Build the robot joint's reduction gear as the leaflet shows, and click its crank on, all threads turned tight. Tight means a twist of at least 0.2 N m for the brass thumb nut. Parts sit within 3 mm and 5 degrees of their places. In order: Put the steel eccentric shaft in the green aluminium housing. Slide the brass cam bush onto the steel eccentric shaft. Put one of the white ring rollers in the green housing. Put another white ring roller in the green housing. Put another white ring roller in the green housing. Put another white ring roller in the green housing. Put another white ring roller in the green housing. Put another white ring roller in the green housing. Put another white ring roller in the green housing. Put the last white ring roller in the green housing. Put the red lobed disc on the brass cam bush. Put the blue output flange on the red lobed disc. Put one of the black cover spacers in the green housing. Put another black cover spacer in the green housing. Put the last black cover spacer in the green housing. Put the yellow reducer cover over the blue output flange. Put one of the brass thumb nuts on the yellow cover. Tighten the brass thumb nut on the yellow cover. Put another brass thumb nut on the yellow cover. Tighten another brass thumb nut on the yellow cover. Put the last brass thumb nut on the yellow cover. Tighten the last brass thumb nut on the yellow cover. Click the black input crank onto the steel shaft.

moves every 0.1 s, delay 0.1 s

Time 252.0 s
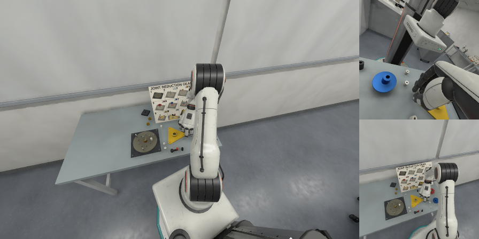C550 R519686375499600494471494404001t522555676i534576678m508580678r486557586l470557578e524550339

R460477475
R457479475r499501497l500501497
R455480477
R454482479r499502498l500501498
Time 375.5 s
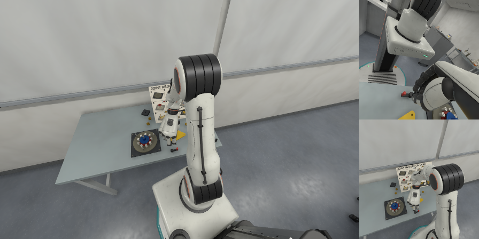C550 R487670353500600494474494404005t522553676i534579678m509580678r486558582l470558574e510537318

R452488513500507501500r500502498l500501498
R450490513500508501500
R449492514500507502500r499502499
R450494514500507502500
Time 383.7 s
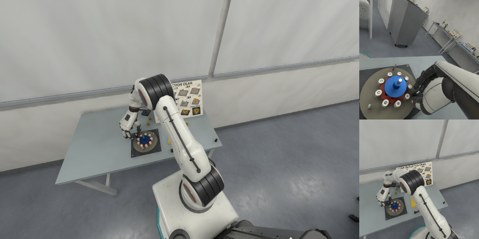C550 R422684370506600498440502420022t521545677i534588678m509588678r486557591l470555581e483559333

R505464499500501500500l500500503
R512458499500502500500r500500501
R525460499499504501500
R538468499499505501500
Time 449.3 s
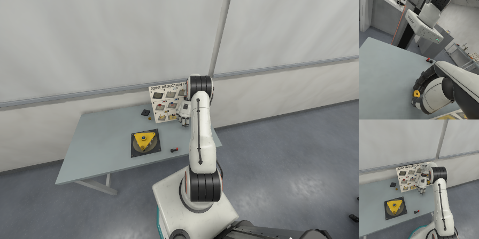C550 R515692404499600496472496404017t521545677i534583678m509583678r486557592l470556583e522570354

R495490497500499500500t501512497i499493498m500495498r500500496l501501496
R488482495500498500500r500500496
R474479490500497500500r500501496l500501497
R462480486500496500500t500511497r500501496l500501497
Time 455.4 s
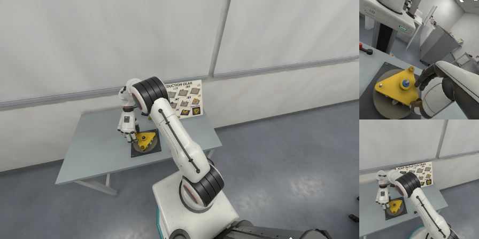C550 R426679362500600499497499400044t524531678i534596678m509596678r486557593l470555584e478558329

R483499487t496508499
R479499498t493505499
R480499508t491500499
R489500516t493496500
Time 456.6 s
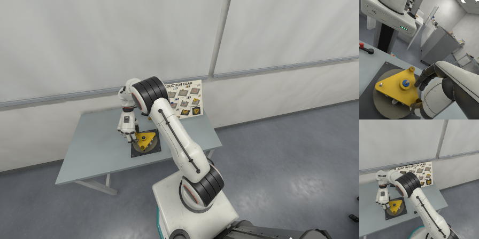C550 R426679363500600500499500400048t521527678i534596678m509596678r486557594l470555585e478559330

R484499486t499512499
R480499497t495509499
R480499507499499501500t492503499
R489500516t492498500
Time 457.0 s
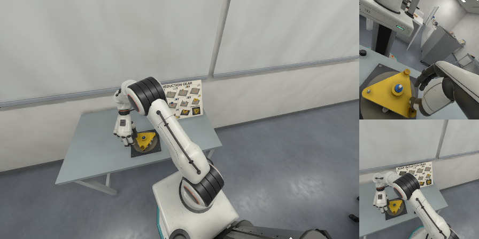C550 R420679358501600500500500400031t527544676i534596678m509596678r486557594l470555585e474561329

R498500520t494493501
R509500519t496490502
R517500514500499500500t500487502
R522499504t505488503
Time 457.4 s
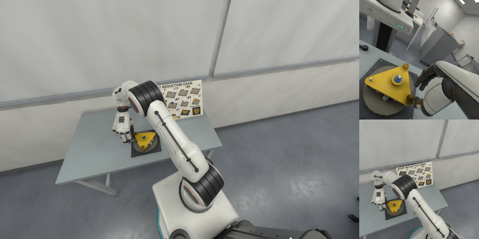C550 R419679364500600499500499400030t515545675i534596678m509596678r486557594l470555585e474564331

R522499493t510494502
R515499484t511501501
R505500479500499500500t508507499
R493499481t504510499
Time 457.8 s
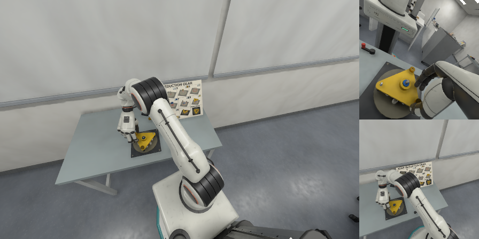C550 R426679362500600499501499400049t523526678i534596678m509596678r486557594l470555585e478558329

R485499487t500511498
R480499497t495509499
R479499506t491507499
R487499516t489500500
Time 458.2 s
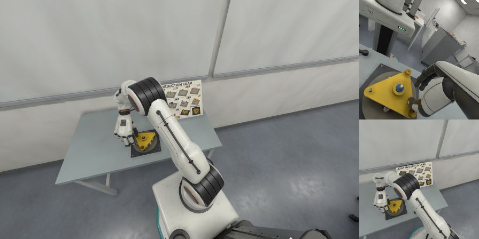C550 R420679358501600499502499400031t530544675i534596678m509596678r486557594l470555585e474561329

R497500520t490494501
R508500519500499501500t493489502
R517500514t498486503
R523500505501499500500t503487503
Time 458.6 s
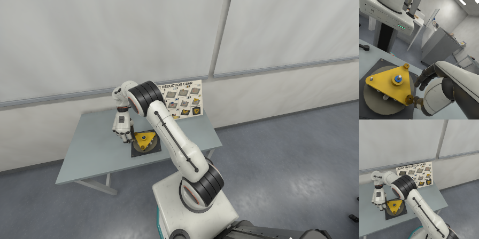C550 R419679364500600499502499400029t515546674i534596678m509596678r486557594l470555585e474564331

R524500495t510492502
R517499484t512500501
R506499478t510506500
R493499479499499500500t505509499
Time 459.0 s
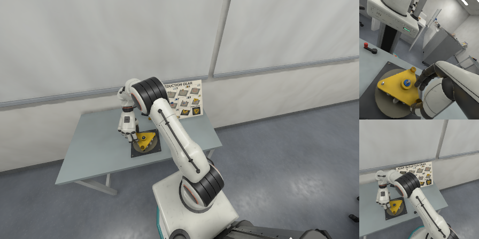C550 R427679361500600500503500400048t522527678i534596678m509596678r486557594l470555585e478558328

R483499485t501510498
R478499496t497509498
R478499507500499500500t492504499
R484499517t492499500
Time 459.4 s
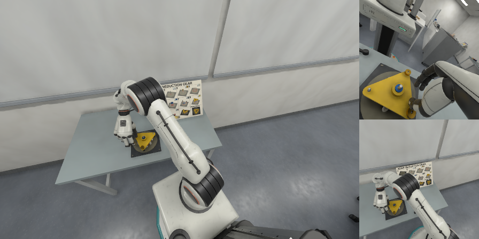C550 R420679358501600499504499400033t528542675i534596678m509596678r486557594l470555585e474561328

R493500522t493495501
R508499518t496493502
R521499510t499495501
R528499502t502497501
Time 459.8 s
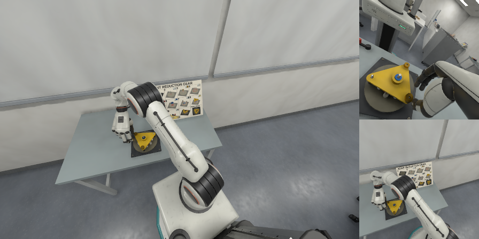C550 R418679364501600499505499400036t517539676i534596678m509596678r486557594l470555585e473565331

R527499500500499500500t507500501
R508499510t510506500
R487499521t507508499
R485500517t502503499
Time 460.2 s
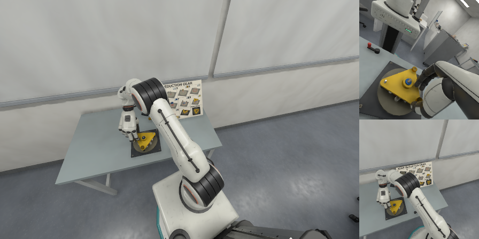C550 R424678368500600499506499400040t521535677i534596678m509596678r486557594l470555585e475565334

hold
R500499500t499500500
hold
R499499498
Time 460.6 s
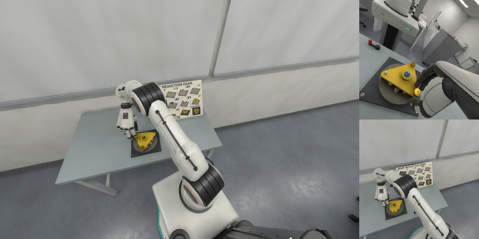C550 R422679371501600499505499400038t522537676i534596678m509596678r486557594l470555585e474568335

R490499485
R484499475
R498499483
R518499497
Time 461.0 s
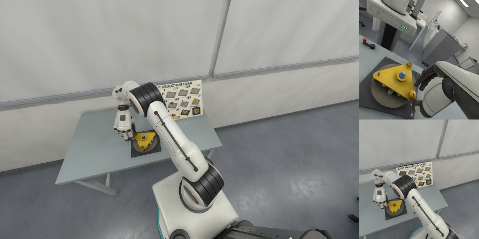C550 R418679365501600499506499400039t521536677i534596678m509596678r486557594l470555585e473565331

R529499502
R528499500t507504500
R508499509t508509499
R485499519t504509499
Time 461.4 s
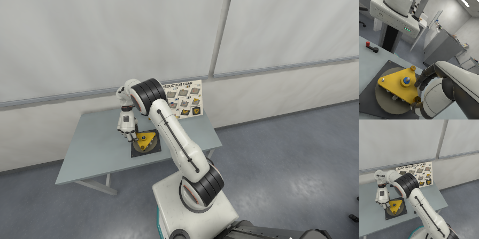C550 R426679365500600499506499400044t520531677i534596678m509596678r486557594l470555585e477561331

R475500504t500502500
R479501482t499499500
R497499483t498498500
R517498497
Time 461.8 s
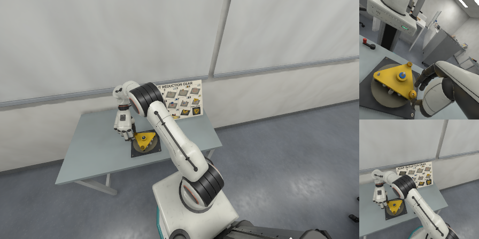C550 R418679366501600498505498400039t522536677i534596678m509596678r486557594l470555585e473566332

R528499502
R528499500t506505500
R509499509t508509500
R486499519t506511499
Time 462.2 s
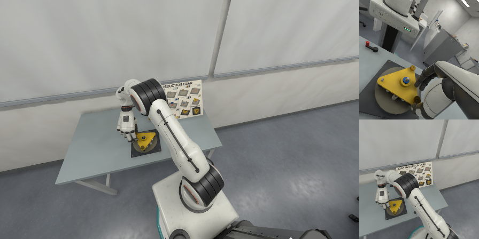C550 R426679365500600499506499400042t520533677i534596678m509596678r486557594l470555585e477562332

R475500504t501503500
R479501482t499499500
R497499483
R517498497
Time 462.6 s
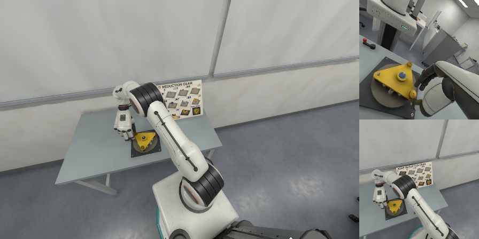C550 R418679365501600499506499400038t521537677i534596678m509596678r486557594l470555585e473565331

R529498502
R529499500
R515500506t513507500
R496501514t509510499
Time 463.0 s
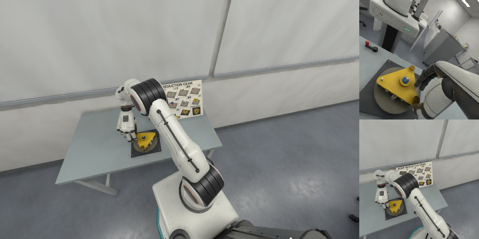C550 R426679365500600500506499400046t516529677i534596678m509596678r486557594l470555585e477561331

R488500513t502503499
R490501505t498500500
R495500500
Rt498499500
